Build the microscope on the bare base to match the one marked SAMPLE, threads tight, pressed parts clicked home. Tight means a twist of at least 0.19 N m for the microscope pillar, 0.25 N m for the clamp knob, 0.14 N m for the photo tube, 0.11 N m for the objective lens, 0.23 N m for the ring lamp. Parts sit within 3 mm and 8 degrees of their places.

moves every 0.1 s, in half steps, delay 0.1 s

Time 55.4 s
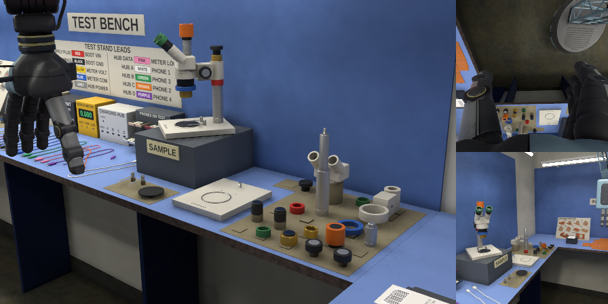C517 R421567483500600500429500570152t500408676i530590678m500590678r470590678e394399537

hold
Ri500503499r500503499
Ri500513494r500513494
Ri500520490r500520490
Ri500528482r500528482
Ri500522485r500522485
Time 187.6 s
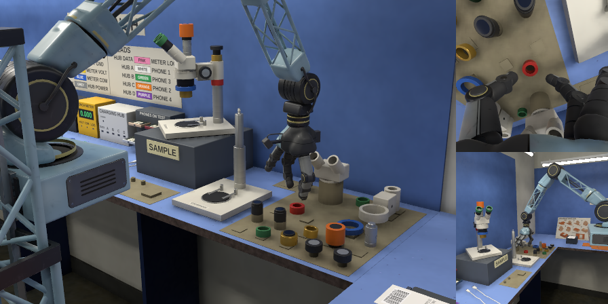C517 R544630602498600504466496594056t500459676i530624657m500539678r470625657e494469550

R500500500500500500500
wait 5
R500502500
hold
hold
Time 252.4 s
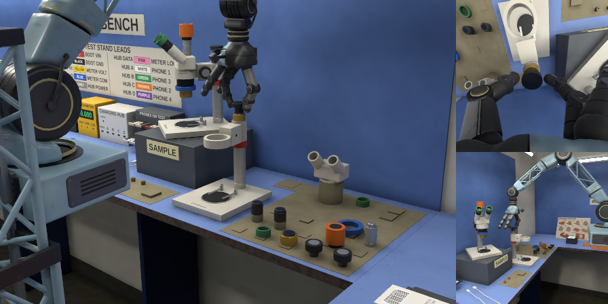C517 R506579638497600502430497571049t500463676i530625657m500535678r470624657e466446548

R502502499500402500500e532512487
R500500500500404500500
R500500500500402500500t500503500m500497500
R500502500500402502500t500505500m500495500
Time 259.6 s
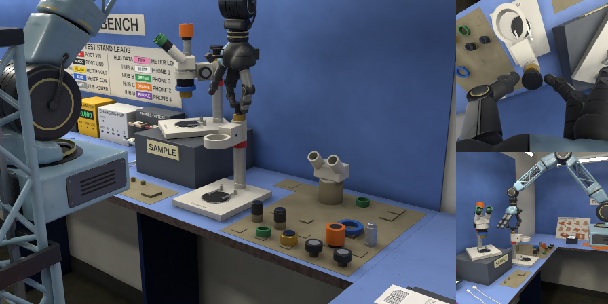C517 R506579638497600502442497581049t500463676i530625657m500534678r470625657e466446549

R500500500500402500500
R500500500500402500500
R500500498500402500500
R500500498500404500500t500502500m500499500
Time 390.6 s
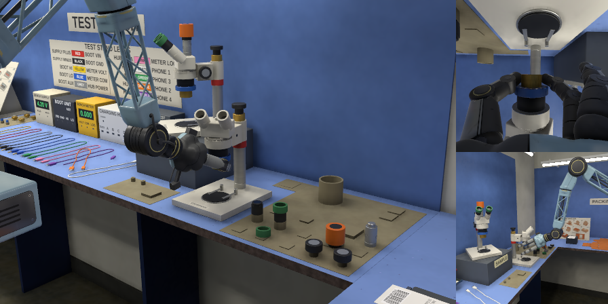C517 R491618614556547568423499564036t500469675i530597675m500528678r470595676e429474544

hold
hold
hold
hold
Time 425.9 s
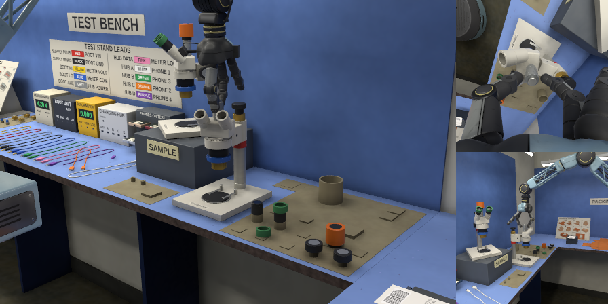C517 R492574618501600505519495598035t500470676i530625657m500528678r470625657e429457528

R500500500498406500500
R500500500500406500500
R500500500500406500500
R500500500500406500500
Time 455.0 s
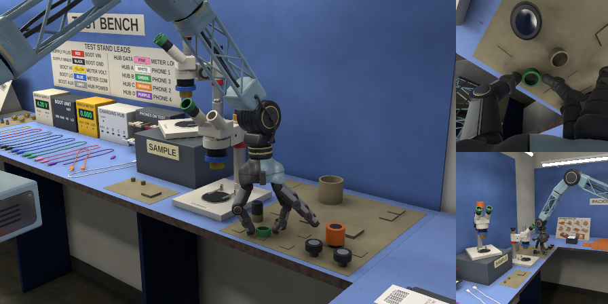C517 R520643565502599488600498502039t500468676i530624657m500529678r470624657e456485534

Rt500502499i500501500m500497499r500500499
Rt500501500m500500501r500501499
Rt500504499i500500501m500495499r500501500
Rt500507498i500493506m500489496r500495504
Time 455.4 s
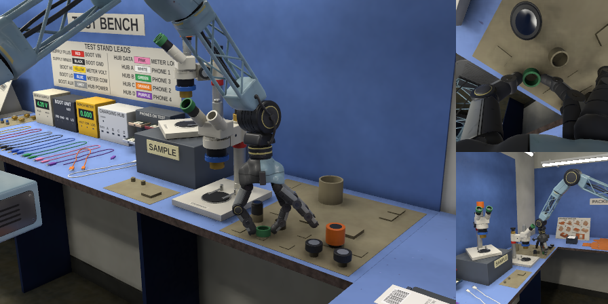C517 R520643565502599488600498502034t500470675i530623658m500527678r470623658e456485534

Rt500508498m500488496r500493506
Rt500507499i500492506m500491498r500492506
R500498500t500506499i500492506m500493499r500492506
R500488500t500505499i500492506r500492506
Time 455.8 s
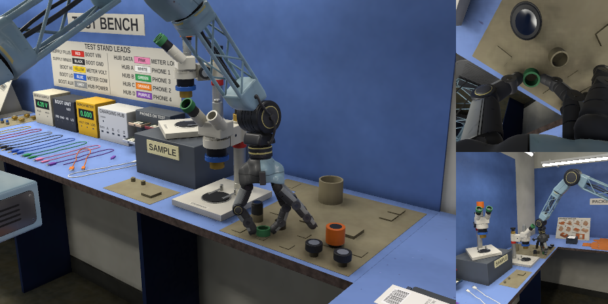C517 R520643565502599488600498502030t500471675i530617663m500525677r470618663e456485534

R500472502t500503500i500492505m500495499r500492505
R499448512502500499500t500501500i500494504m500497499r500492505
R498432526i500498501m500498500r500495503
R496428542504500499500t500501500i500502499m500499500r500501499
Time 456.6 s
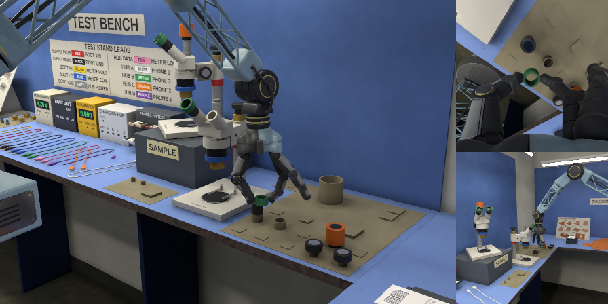C517 R519625576503600493600497502032t500471676i530611667m500526678r470611667e450475531

R494512550510500501500t500501500m500498499r500505496
R497516536t500504500i500500499m500493499r500501500
R498510522t500507499i500494504m500489497r500493505
R497502512t500508498i500492505m500488497
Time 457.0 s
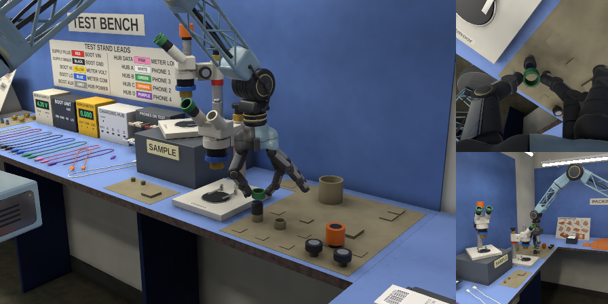C517 R518626586503600499600497501032t500471675i530617663m500526677r470618662e450477533

R499500504502500499500t500507498i500492505m500491497r500493505
Rt500505499i500492505m500493499
Rt500503499i500494504m500495499r500505497
Rm500496499r500507495
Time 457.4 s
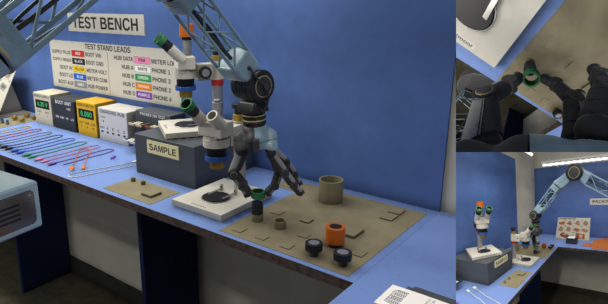C517 R517627587504600500600496501032t500471676i530608669m500526678r470606672e450478533

Rt500502500i500502499m500496499r500509494
Rt500502500i500506496m500497499r500509493
Rt500501500i500509495m500497499r500509493
Ri500509495m500498499r500508494
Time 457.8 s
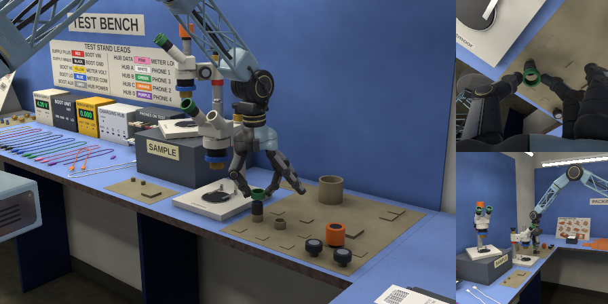C517 R517626587504600500600496501034t500470676i530608669m500527678r470612667e450478533

Ri500507495r500508493
Ri500504496r500507494
R497506503i500505496m500498500r500505495
R497512505498500501500i500508494r500506495
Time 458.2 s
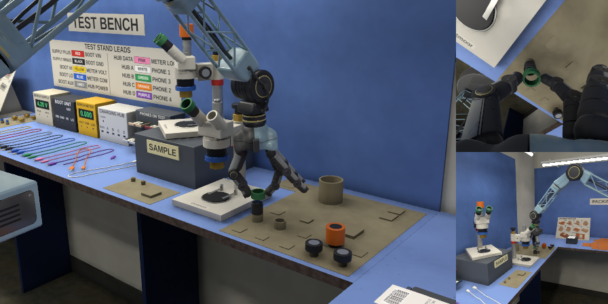C517 R517626587504600500600496501034t500470676i530615666m500527678r470616664e450478533

R496516507
R497516503
R498512501i500503497
hold
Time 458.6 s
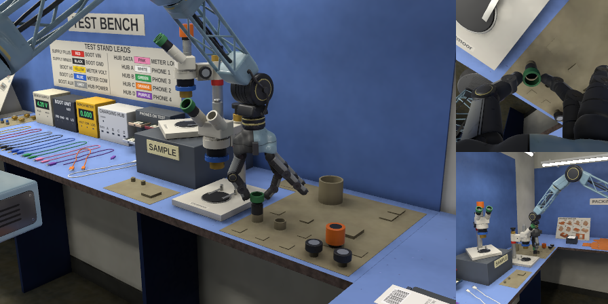C517 R517629588503600499600497501034t500470676i530620661m500527678r470620661e450480535

hold
R500500498r500502498
hold
R502502499
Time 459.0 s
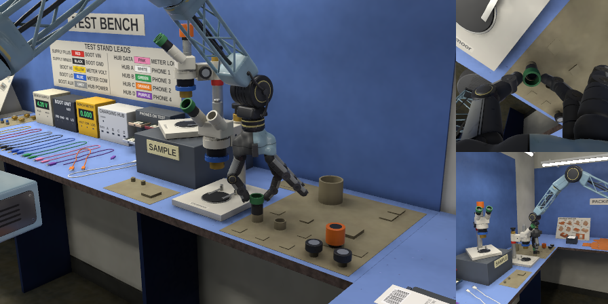C517 R517630588503600499600497501034t500470676i530618663m500527678r470620661e451480535

R501502502r500503497
R501502502498500500500i500505496
R500504502
R498506500
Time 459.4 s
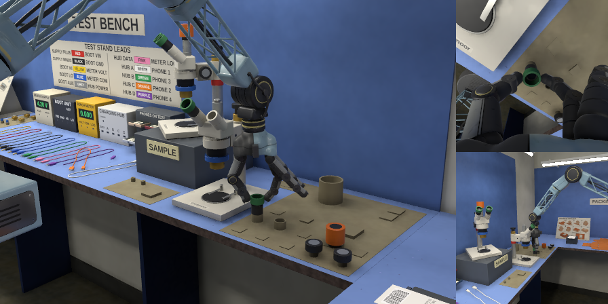C517 R517631588503600499600497501034t500470676i530619662m500527678r470619662e451481536

hold
R500502498
hold
hold
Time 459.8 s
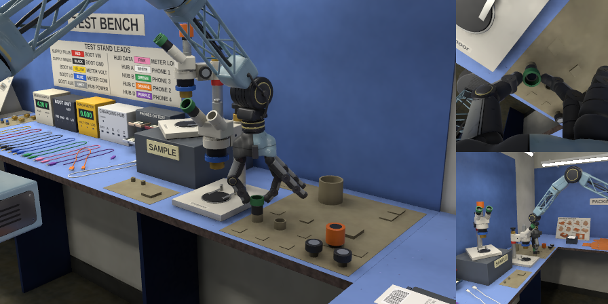C517 R517631588503600498600497501034t500470676i530622659m500527678r470619662e451481536

Rt500507498m500488497r500504497
Rt500516495i500497502m500475491r500501499
Rt500525490i500494505m500462482r500497502
Rt500528489i500492507m500460480r500493506
R500502500t500528489i500494505m500460480r500492506
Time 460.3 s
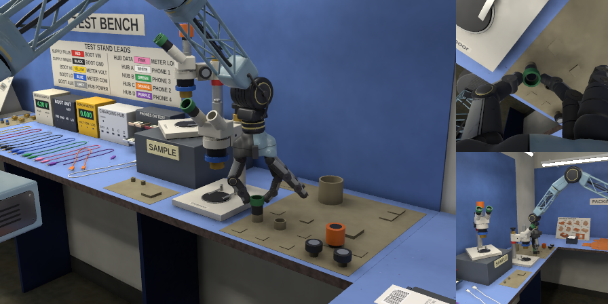C517 R517631588503600498600497501030t500472676i530616665m500525678r470618663e451482536

R500510500i500495504r500492506
R500514500i500495503r500492505
R500520500r500493505
R500522500i500498501r500494504
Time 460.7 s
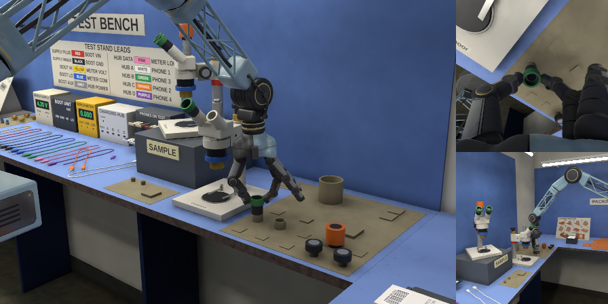C517 R517632588503600499600497501030t500472675i530610669m500525677r470610669e451482536

Ri500495503m500460481r500495503
Ri500493504r500500499
Rr500501499
Ri500496502r500498501
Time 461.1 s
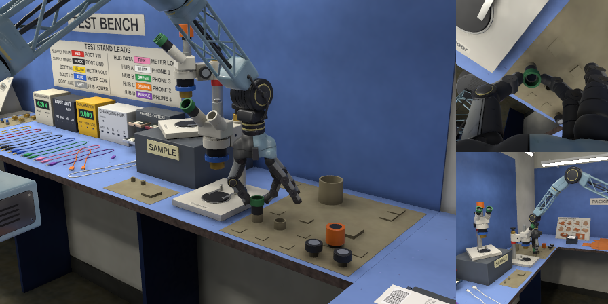C517 R517632588503600499600497501030t500472675i530603673m500525677r470604672e451482536

R498510500i500497502m500461482r500494503
R498494500
R496466499500500500500t500526490i500497501
R492428498503500497500t500525490i500500499m500462482r500497501
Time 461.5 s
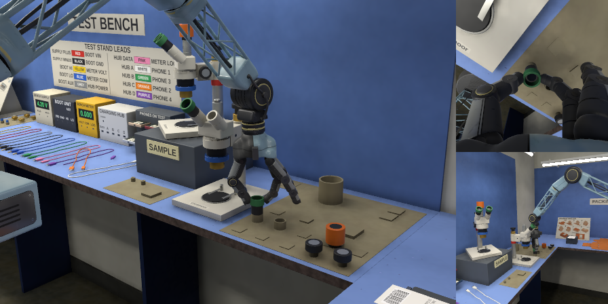C517 R517632588503600498600497501030t500472675i530600674m500525678r470600674e451482536

R479398495508498492500i500500499m500463483r500497501e449420473
R461392492511496488500t500524491i500497501r500497501e418404473
R448394493514494485500i500495502m500464484r500498501e410400465
R444396492517494482500e414400449
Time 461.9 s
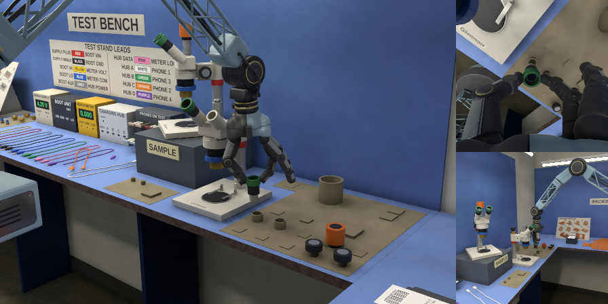C517 R513615588508600504600492502030t500472675i530599674m500525678r470596676e441468531

R443398488519496482500
R438406484519494480500
R430418482522494479500
R425428479524492477500
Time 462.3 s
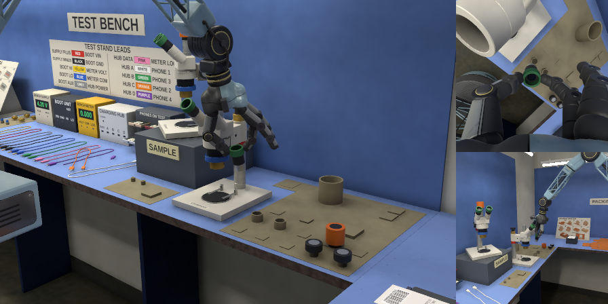C517 R502594586521596517597478504030t500472675i530594676m500525678r470595676e424448519

R418434473527492476500
R414438472527492474500
R420440488529492474500
R442440510529492474500
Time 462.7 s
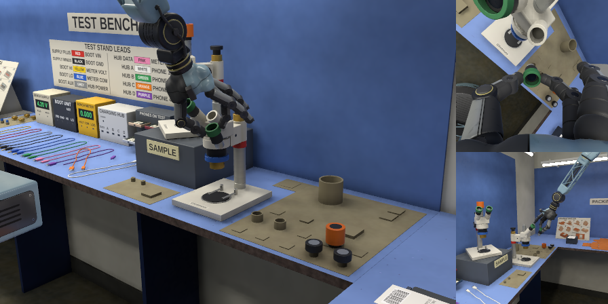C517 R486580581536586536592460503030t500472675i530594676m500525678r470595676e408433501

R471446534524494479500
R492454548518494486500
R503466544513496491500
R505478528508498494500
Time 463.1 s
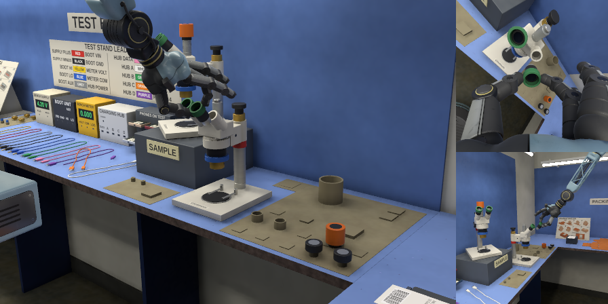C517 R478569586546572552585447500030t500472675i530594676m500525678r470595676e401429494

R503490513
R500496506502500499500
hold
hold
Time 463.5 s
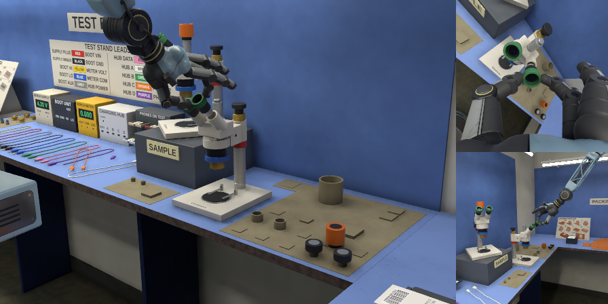C517 R479566591548569555583444498030t500472675i530594676m500525678r470595676e401429494

hold
hold
hold
R501504502
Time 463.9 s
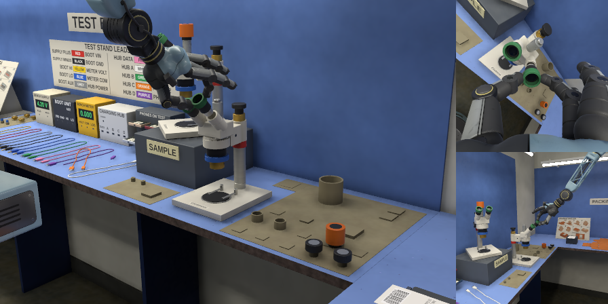C517 R479566590548569555583444498030t500472675i530594676m500525678r470595676e401429494

R503508505502498499500
R505510505504498499500
R507510504504498499500
R503506503
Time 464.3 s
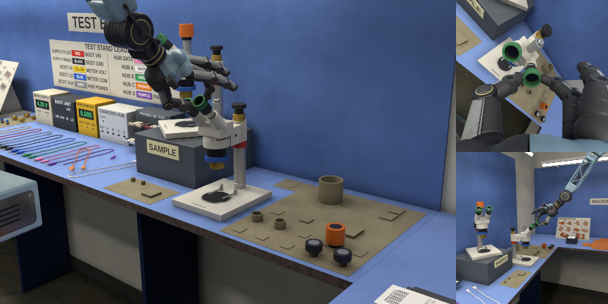C517 R480568591548568556583444498030t500472675i530594676m500525678r470595676e403430495

R500504502
R500500500
R502500499
hold
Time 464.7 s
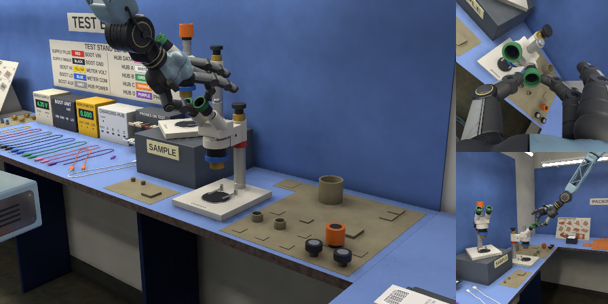C517 R480568592547567557583444498030t500472675i530594676m500525678r470595676e404430496

R501500502
hold
R500500502
hold
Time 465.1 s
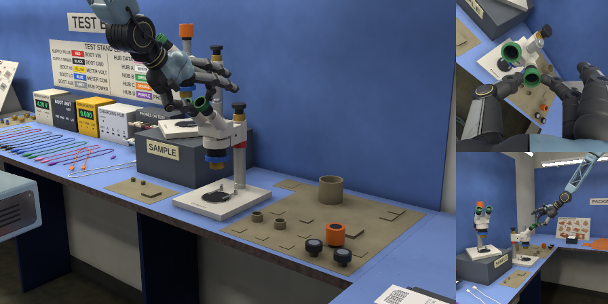C517 R481569592547567557583444498030t500472675i530594676m500525678r470595676e405430496

R500502502
R501504502
R503504503
hold
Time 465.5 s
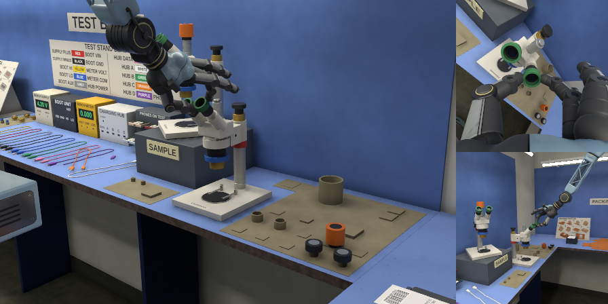C517 R481569592548567557583444498030t500472675i530594676m500525678r470595676e405431497

hold
hold
R505506505
R508514510
R509516513
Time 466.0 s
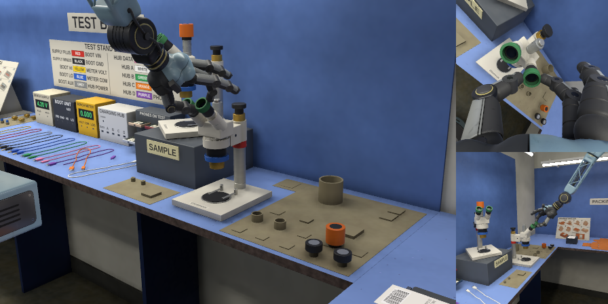C517 R482570593548567557583444498030t500472675i530594676m500525678r470595676e405431498

R508512510
R505506505
hold
hold
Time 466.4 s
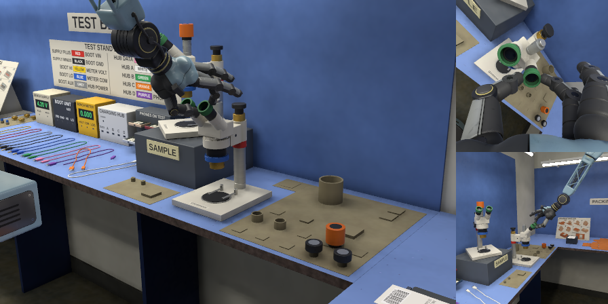C517 R483572595548567557583444498030t500472675i530594676m500525678r470595676e407433501

Rt500512497m500481494
Rt500499500m500499500
Rm500501500
hold
Rt500499500
Rm500500499
Rt500495500i500502499m500504500r500502499
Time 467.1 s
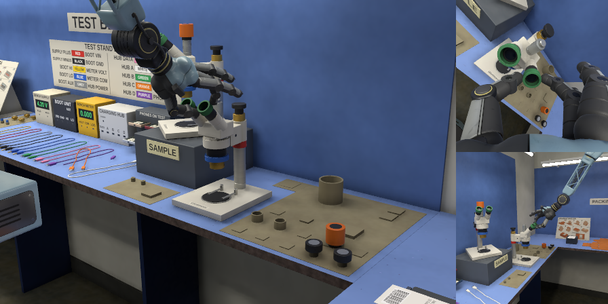C517 R483572595547567557583444498035t500470676i530594676m500528678r470595676e408433501

Rt500491500i500515492m500509500r500515492
Rt500491500i500520489r500519489
Rt500496500i500517490m500505500r500519488
Ri500515490r500516489
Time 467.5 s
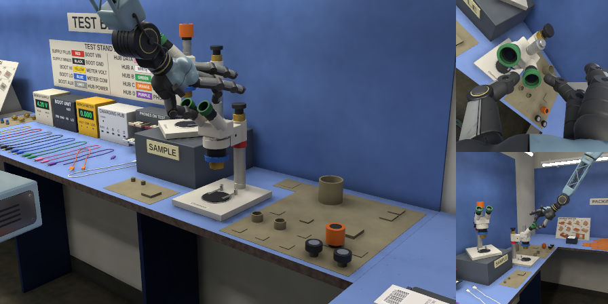C517 R483572595548567557583444498051t500462676i530612667m500536678r470612667e408433501

Ri500512491r500512491
R495494495i500509493
R489484485i500505496r500503497
R484474475
